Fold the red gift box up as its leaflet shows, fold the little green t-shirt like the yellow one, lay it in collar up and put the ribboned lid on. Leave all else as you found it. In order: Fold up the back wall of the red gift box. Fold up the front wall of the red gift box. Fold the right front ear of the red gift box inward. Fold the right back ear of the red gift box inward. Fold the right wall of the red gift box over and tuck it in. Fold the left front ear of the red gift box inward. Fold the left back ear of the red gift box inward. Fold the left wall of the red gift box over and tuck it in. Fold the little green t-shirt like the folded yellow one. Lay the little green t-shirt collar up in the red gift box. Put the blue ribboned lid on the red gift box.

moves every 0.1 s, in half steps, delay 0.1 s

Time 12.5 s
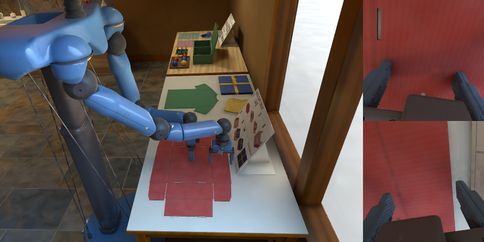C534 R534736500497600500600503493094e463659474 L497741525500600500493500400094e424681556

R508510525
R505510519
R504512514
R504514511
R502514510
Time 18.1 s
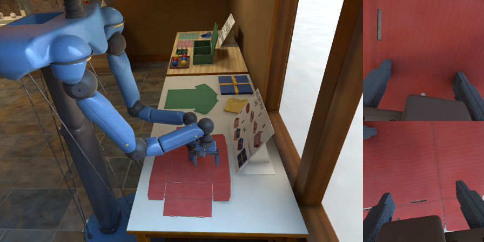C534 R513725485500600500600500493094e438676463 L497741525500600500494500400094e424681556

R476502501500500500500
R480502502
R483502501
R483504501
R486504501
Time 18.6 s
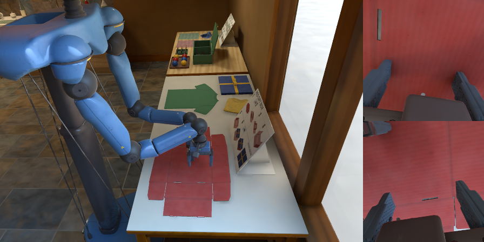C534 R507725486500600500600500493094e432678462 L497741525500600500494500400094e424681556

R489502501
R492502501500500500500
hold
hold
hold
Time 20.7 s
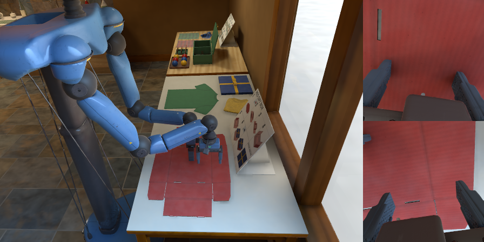C534 R520722488499600500600501493094e444673465 L497741525500600500494500400094e424681556

R541516526502502501500
R539516525
R535516524499500502500
R530518523499500502500
R525520523
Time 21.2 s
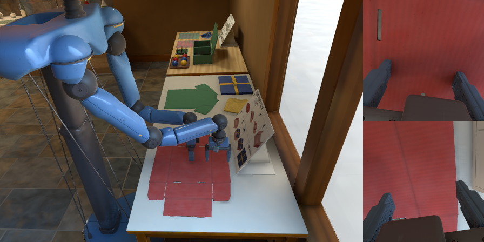C534 R530727495497600500600503492094e456665470 L497741525500600500494500400094e424681556

R518520523502500501500
R513520522
R512522523500500503500
R512522523
R510522522
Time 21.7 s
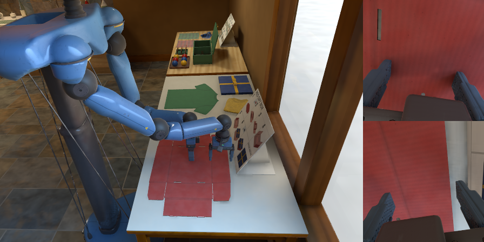C534 R534732501496600500600504492094e464658475 L497741525500600500494500400094e424681556

R507524516
R504524511502500501500
R503522505
R502522501
R502518501
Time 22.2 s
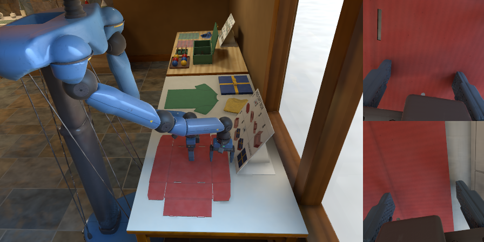C534 R536738505495600501600505492094e469651478 L497741525500600500494500400094e424681556

R500514500
R500508500
R496504499
R494502500
R492502501
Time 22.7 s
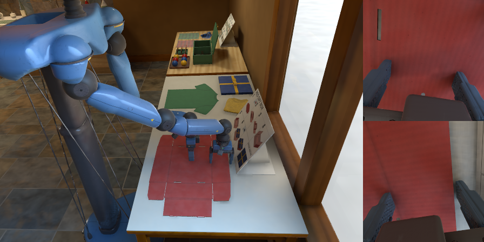C534 R535741505495600501600505492094e469651478 L497741525500600500494500400094e424681556

R492502501
R492502501
R492502501
R489500501
R489498501
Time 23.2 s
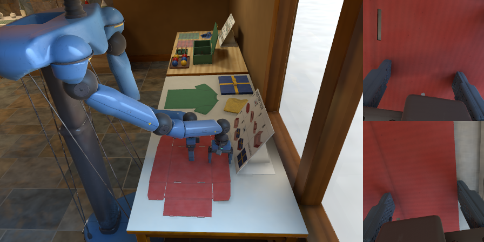C534 R534740505496600501600504492094e466655478 L497741525500600500494500400094e424681556

R489496501
R489496501499500504500
R487494500
R486494501
R486492501
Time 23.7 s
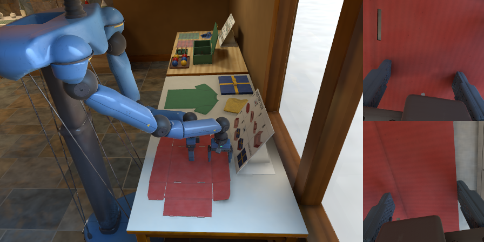C534 R533738505497600501600503492094e464657477 L497741525500600500494500400094e424681556

R483492501
R482492500
R482492500
R480492502
R482492500
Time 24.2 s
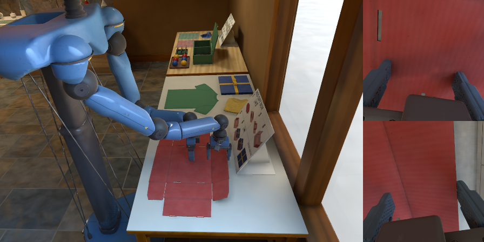C534 R532734505497600501600503491094e461660476 L497741524500600500494500400094e424681556

R480492499
R480492496
R480494493
R481494489
R482494487
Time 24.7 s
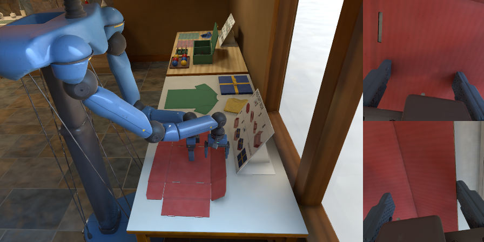C534 R529730505497600501600503492094e457663475 L497741524500600500494500400094e424681556

hold
R494502498
hold
hold
R492500485
R488496471499502502500
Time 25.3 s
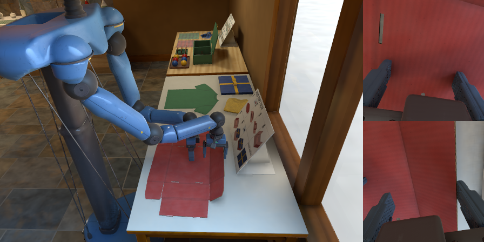C534 R527729503496600501600504492094e455665474 L497741524500600500494500400094e424681556

R484494466
R486496467499502502500
R484498469499502502500
R482498472499502502500
R479498472500502500500
